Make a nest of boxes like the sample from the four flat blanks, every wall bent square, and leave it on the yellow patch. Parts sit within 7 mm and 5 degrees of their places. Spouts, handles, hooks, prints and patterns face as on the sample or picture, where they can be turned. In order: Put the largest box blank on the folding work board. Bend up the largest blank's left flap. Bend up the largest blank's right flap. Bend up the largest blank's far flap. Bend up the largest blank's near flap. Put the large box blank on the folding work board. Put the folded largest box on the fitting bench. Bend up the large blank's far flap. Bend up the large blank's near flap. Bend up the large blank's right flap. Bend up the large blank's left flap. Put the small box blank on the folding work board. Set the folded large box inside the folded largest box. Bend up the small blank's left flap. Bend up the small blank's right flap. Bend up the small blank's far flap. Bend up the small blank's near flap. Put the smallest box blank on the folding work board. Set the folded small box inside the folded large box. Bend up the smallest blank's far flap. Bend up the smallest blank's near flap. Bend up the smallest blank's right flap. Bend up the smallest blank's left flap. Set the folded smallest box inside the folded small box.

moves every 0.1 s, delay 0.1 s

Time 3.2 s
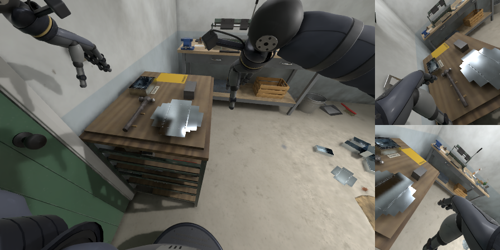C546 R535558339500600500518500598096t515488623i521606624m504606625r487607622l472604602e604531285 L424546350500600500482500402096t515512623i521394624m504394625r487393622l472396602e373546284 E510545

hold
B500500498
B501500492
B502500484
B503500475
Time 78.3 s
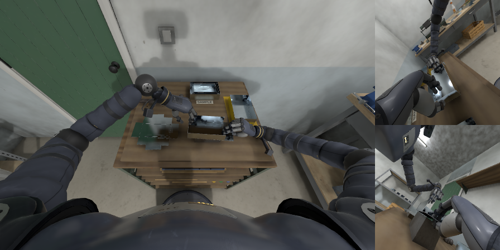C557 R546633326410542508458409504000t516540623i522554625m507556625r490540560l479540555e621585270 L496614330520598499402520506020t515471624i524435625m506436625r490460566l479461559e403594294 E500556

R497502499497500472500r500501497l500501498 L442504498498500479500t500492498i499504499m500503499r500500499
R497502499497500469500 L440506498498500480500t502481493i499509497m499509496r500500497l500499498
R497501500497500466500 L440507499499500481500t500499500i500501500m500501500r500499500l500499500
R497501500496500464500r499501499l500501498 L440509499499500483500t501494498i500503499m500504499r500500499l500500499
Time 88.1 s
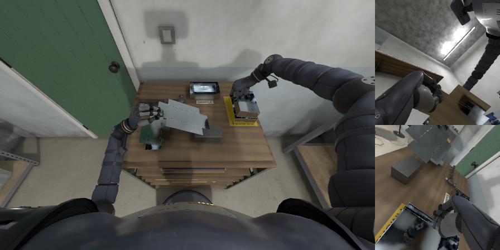C557 R568626373508600499401508508000t516539624i524551625m505552625r490543556l478542551e603554302 L475598326598503521497600499000t515459623i523446625m507448625r490457556l478458551e424631243 E500556

R500514499 L555497493500499501500e504501498
R499513499 L548507494500499503500t502471485m497523482e503500500
R499513500 L539522495499499507500e499500499
R500510500 L526534497497499511500e494499498
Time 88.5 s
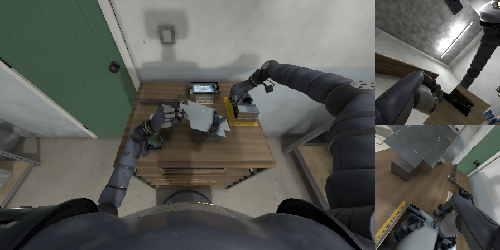C557 R568633373507600499401508508000t516539624i525551625m504552625r490543556l478542551e601557303 L498599324597507523493600499000t515459623i523446625m506448625r490457556l478458551e427632242 E500556

Rt503526488i496489495 L510539497496499513500
L498540497497499514500
L492538498497500513500
L492532499497500511500
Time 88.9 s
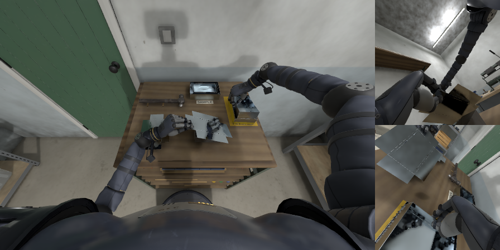C557 R568634374508600499401508508000t515539624i525551625m504552625r490543556l478542551e601558303 L501617323593527523474596494000t515459623i523447625m506449624r490457556l478458551e423631240 E500556

L494524499498500509500i496518491m498521484
L497515499498500507500t500483493i499509496m499511493
L499509500t500499500i500498501m500500501
L500507501499500504500t501499499i499496501m501498501
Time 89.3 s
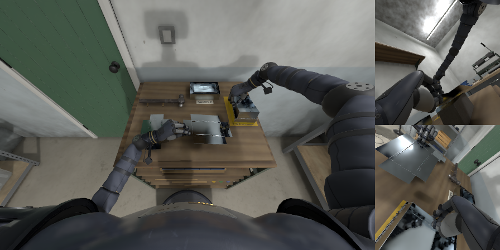C557 R568634374508600499401508508000t515539624i525551625m504552625r490543556l478542551e601558303 L499626322590538522463592491000t514463624i524449624m504450623r490457556l478458551e419630239 E500556

L500508501499500505500t501500499i500495501m502496501e491497503
Rt502525488i496488494 L500509500499500505500t500501499i499495500m501496500
L500510500499500506500t500506500i499491500m501490500r500501502l500501501
L500510500498500506500t500511500i500490500m501488501r500504503l501503503
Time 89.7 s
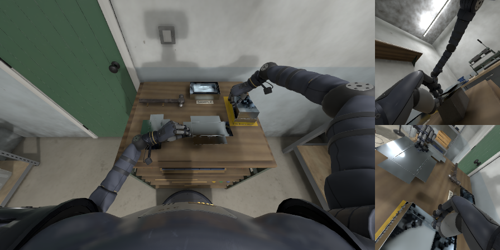C557 R568634374508600499401508508000t515539624i525551625m504552625r490543556l478542551e601558303 L499630322587545521457590489005t515465624i523443625m506445624r490457556l478458551e416629240 E500556

L500509500498500505500t500511500r500501505l501502505
L500507500499500504500t500508500i501496501m500495501r500501504
Lt500502501r500499505l500500502
L500501500t500498501r500501505l500500502
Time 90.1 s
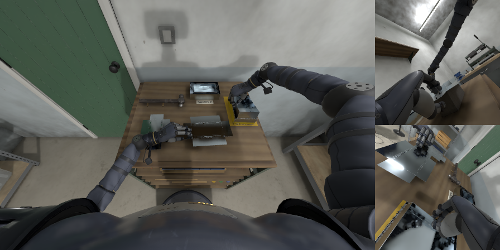C557 R568634374508600499401508508000t515539624i525550625m504552625r490543556l478542551e601558303 L499634322583551521450586488027t515476624i523434625m507434625r490459561l479461556e414628241 E500556

hold
Lr500500502l501500502
R500499499i495488494m501489493 Lr500500501
R500493499 Lt500499500l500500502
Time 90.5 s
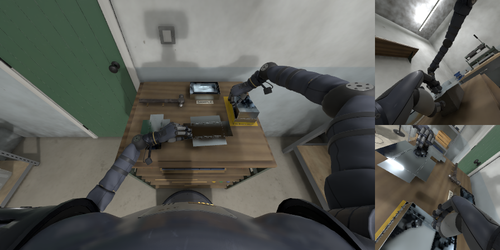C557 R568634374508600499401508509000t515539624i525550625m504552625r490543556l478542551e601558303 L499634322583551521450586488025t515474625i524434626m506434625r490460565l479461558e414628241 E500556

R500486500
R500481500 Ll500500501
R499479500
R498480500500500501500
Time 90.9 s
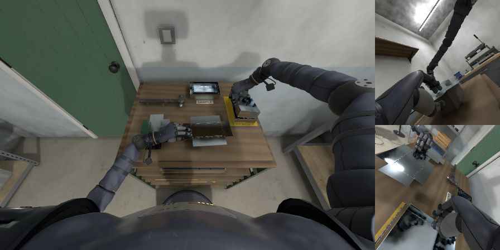C557 R568628373508600499401508508000t515538624i525550624m504551624r490543556l478542551e602556302 L499634322584551521450586488024t515473625i524434626m506434625r490460566l478461559e414628241 E500556

R494482501500499502500
R490485502500497503500
R488488503501497504500t502526488i494487494
R488491502500497504500
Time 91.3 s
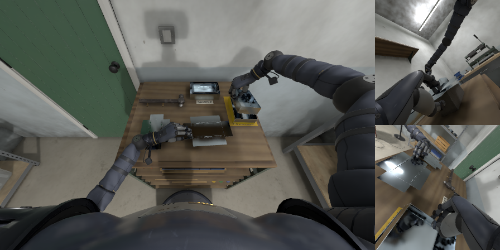C557 R565621374504600500400504506000t515538624i525550625m504551624r490543556l478542551e602553302 L499634322583551521450586488024t515473625i524434626m506434625r490460566l478461559e414628241 E500556

R491494501500498503500
Ri500485493m502492496
hold
hold
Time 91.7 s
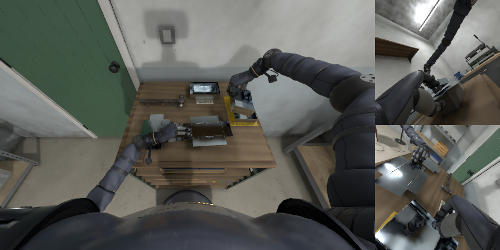C557 R562619375500600500400500504000t515538624i517551625m505550624r490543556l478542551e601553303 L499634322584551521450586488024t515473625i524434626m506434625r490460566l478461559e414628241 E500556

R506501497502495496500
R511503494504490491500t501526488m499493497
R513505494505489490500
R511508494504491492500
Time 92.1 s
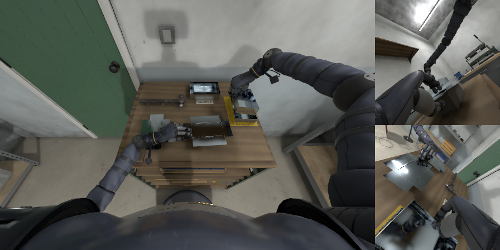C557 R565620373508600504400508495000t514538624i517551624m506550624r490543556l478542551e602552302 L499634322584551521450586488024t515473625i524434626m506434625r490460566l478461559e414628241 E500556

R506511497502495495500t501526488i502484493
R502514499
R500515500t500526488i500485493
R499515500i497490495m499491495
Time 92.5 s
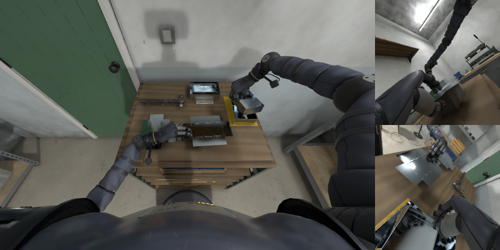C557 R568626373513599508402514489000t513538624i525548624m506552625r490543556l478542551e602552302 L499634322583551521450586488024t515473625i524434626m506434625r490460566l478461559e414628241 E500556

R499515499t503527488i496494497
R500515499
R501518500i496492496m500489495
R500514502t504525489i496487494m501490495
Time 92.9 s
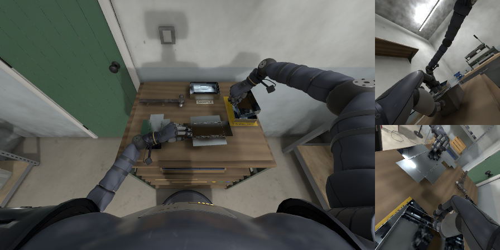C557 R568632373513599508402514489000t513540623i524552625m504552625r490543556l478542551e602556303 L499634322584551521450586488024t515473625i524434626m506434625r490460566l478461559e414628242 E500556

R500507501
hold
hold
hold
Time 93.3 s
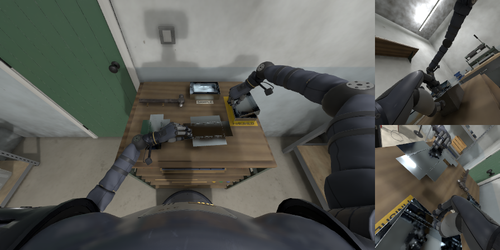C557 R568635373513599508402514489000t514540623i526551625m507552625r490543556l478542551e601558303 L499634322584551521450586488024t515473625i524434626m506434625r490460566l478461559e414628241 E500556

hold
R500494500t504524489m498489494
R500487500
R500481500
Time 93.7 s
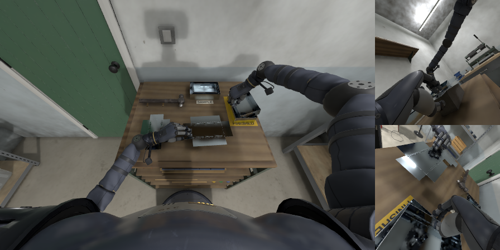C557 R568633372513599507402514489000t514539623i526551625m506552625r490543556l478542551e601557303 L499634322583551521450586488024t515473625i524434626m506434625r490460566l478461559e414628241 E500556

R500479500
R498479501500500501500t505525488
R496481502499502503500
R492484504497504505500
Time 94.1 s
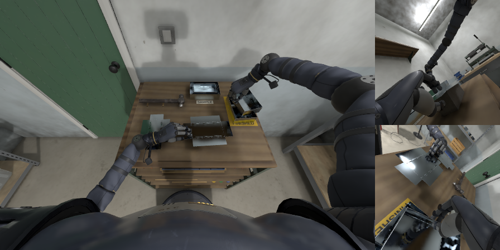C557 R567625373512599507401513489000t513538624i526549624m505552625r490543556l478542551e602553302 L499634322584551521450586488024t515473625i524434626m506434625r490460566l478461559e414628241 E500556

R489487506496506507500
R487491507496506507500t506527488
R489493506497506506500
R494496503498503504500
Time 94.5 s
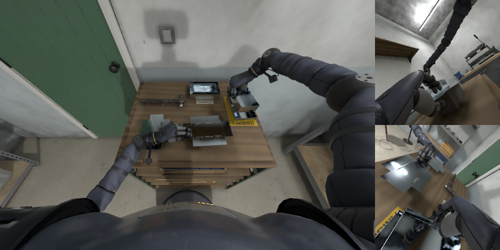C557 R562620375503600501400503497000t513538624i525549624m505552625r490543556l478542551e600553304 L499634322583551521450586488024t515473625i524434626m506434625r490460566l478461559e414628241 E500556

hold
R500499500t507527487i494488494
hold
R501500499500501499500
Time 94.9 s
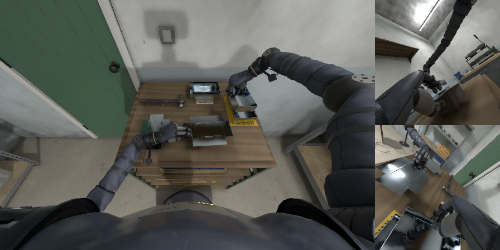C557 R561619376500600500400500499000t513538624i521550625m505552625r490543556l478542551e599554305 L499634322583551521450586488024t515473625i524434626m506434625r490460566l478461559e414628241 E500556

R506501497500503498500
R511503494501506496500
R512505494501506496500m500492496
R510508495501505497500
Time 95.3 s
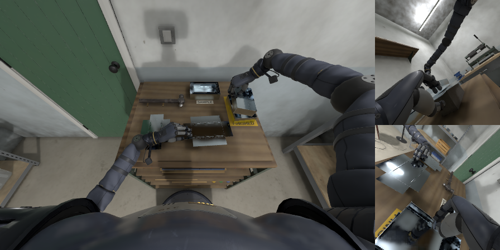C557 R564620374504600500400504505000t514538624i518551625m505550624r490543556l478542551e602553302 L499634322584551521450586488024t515473625i524434626m506434625r490460566l478461559e414628241 E500556

R506512497e504501498
R501514499e499503501
R499514500
R499514500t504527487i501485493
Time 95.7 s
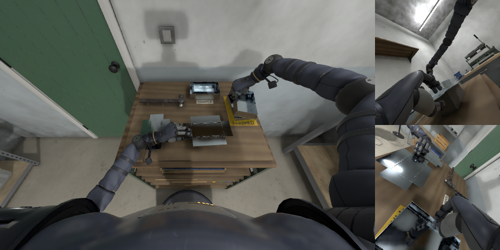C557 R566625373505600501400505508000t514538624i518551625m505551624r490543556l478542551e604553301 L499634322583551521450586488024t515473625i524434626m506434625r490460566l478461559e414628241 E500556

R500514499
R501515499
R501514500t502526488i496487494m501491494
R500512500
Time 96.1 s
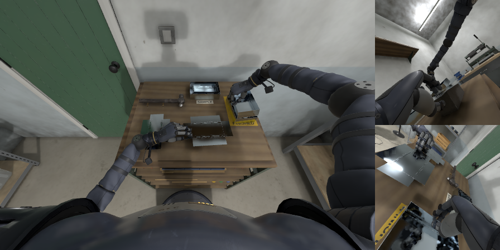C557 R566632373505600501400505508000t516539623i525550625m505552626r490543556l478542551e603557302 L499634322583551521450586488024t515473625i524434626m506434625r490460566l478461559e414628241 E500556

R500508500t502524489m500488493
hold
Ri498485493m497486492
hold
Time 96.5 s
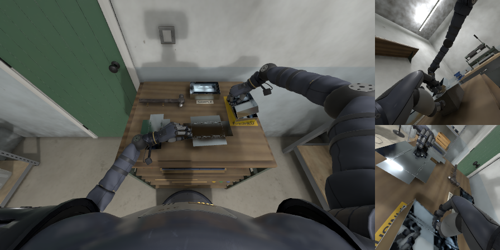C557 R566634373506600501400505508000t515541623i522552625m509553626r490543556l478542551e602558302 L499634322584551521450586488024t515473625i524434626m506434625r490460566l478461559e414628241 E500556

hold
R501496499t503523490i495487494m496486492
R501492499
R500488500
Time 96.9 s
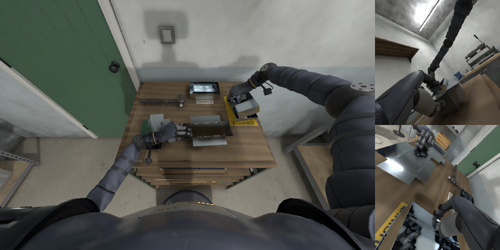C557 R567633373506600501400506508000t514540623i523551625m508554626r490543556l478542551e602558302 L499634322584551521450586488024t515473625i524434626m506434625r490460566l478461559e414628241 E500556

R500486501
R500485500t506524489i498486493m498488493
R499485499
R499486500499498499500
